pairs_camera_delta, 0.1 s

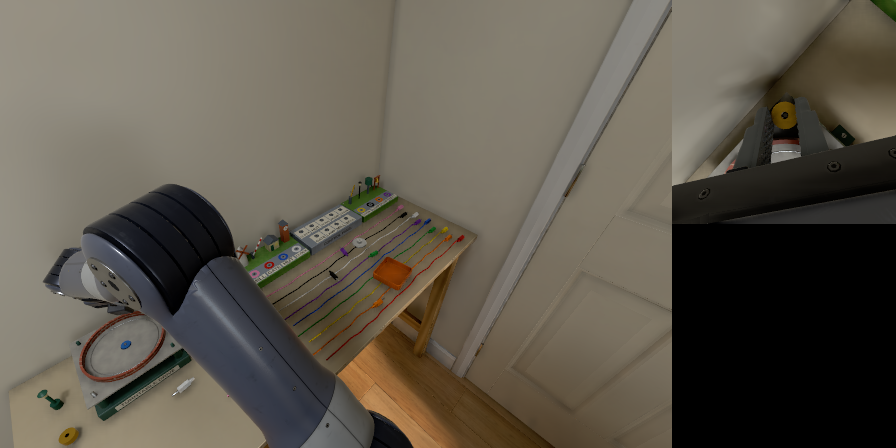R -437 173 687, -10 42 90, 98 -13 17, 24. Base. Camera 1428, 0 -79 -62

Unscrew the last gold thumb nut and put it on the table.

position x=-1 y=-2 z=+0 rotation rx=+0.5 ry=-17.5 rz=-13.2 grip=-10 | base forward=+0 left=+0 turn_left=+0.0
